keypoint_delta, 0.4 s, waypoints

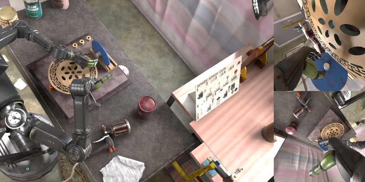R 38 1167 642, 68 27 68, -41 91 5, 96, tips 15 -12 123, 21 106 124, 4 106 126, -12 107 121, -27 101 104. L -39 1465 954, 64 36 68, -63 -26 73, 50, tips 15 -14 125, 21 -79 125, 4 -79 125, -12 -80 122, -27 -82 109. Base. Camera 2452, 15 88 45, 99 -17 0

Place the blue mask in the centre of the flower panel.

Rt500500500i500500500m500500500r500500500l499503499 L505508510499495503504497496t500500500i500500500m500500500l500500500 B500500500
